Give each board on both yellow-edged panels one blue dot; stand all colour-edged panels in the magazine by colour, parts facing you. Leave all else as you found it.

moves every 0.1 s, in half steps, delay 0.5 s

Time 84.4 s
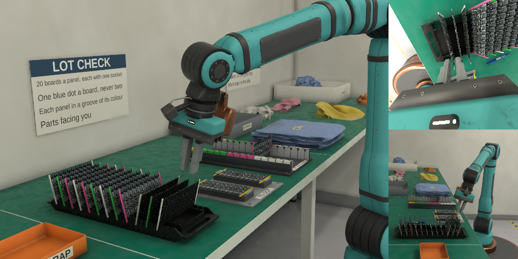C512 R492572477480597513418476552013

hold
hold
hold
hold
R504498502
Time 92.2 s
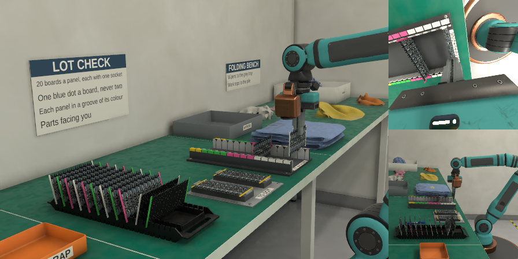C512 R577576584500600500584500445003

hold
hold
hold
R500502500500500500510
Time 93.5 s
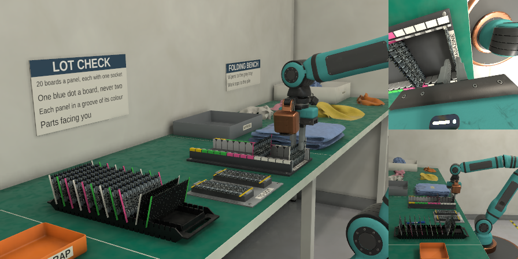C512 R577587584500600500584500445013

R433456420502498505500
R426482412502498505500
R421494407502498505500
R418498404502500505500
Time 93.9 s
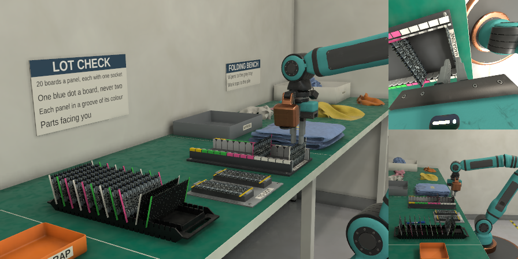C512 R576578582499600501584501445013

R415498401502500505500
R413498397501500507500
R410498394501500507500
R406500388501500507500
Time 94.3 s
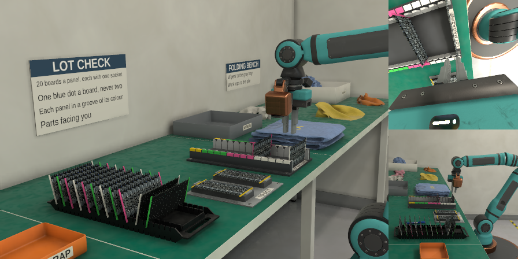C512 R565571570497600503584504446013

R402498386503500508500
R401500383503500508500
R401498383503500508500
R402498381501498507500
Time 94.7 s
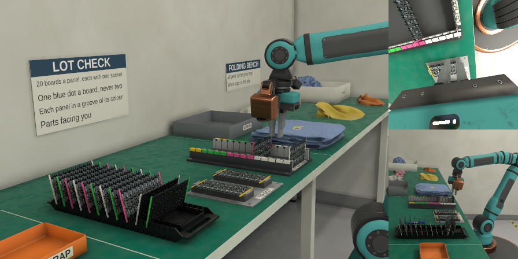C512 R552571556495600505584507446013

R401500383501498507500
R402500381501498507500
R401500383503500508500
R403498384503500508500
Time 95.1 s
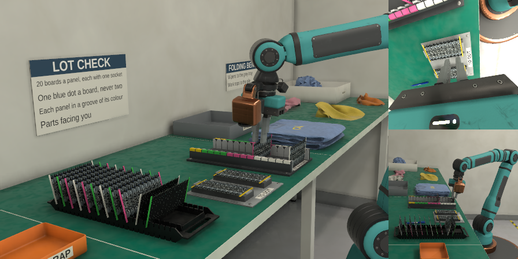C512 R537570538491599507583511446013

R403498384503500508500
R403498384503500508500
R403498384503500508500
R403498384503500508500
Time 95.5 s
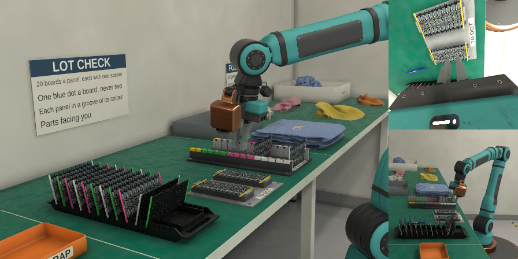C512 R522570521488599508583515447013

R404500387503500508500
R409504389
R424514406502498505500
R442522428
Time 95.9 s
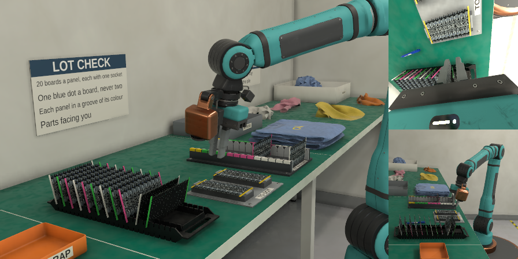C512 R506570503484598511583519447013

R465520456500498504500
hold
hold
hold
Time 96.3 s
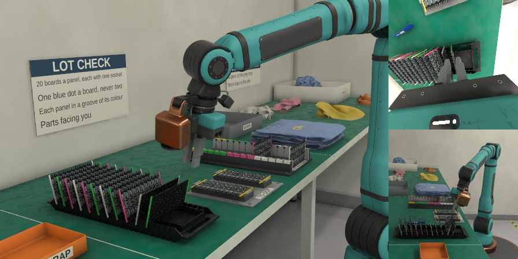C512 R491570486481597513582523447013

hold
hold
hold
hold
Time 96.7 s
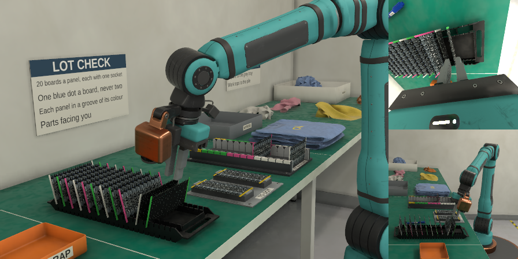C512 R485573478479597513582524448013

hold
R504498500
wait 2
R501518503
R496540505
R492556507
R490558507
R493540506
R498522504500500500500
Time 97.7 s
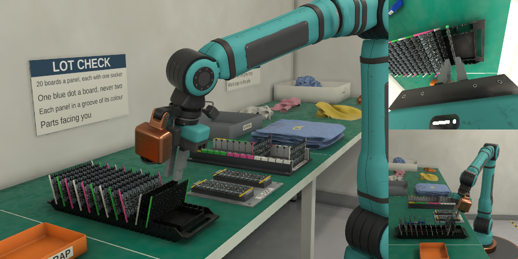C512 R485573478479597513582525448013

hold
hold
hold
R502496501500500500486
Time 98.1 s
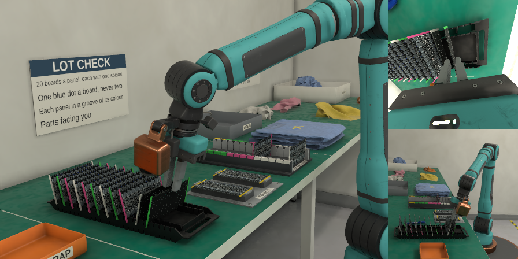C512 R484582479479597513582525448013

hold
hold
R503498499
R503496499
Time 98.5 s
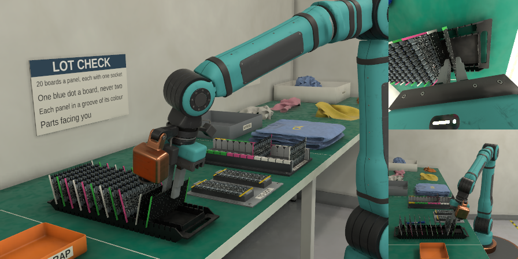C512 R483584480479597513582524448013

R503484499
R505468498499500497500
R506442496498500495500
R510420498494502493500
R512392503493506490500
R517378516492514490500
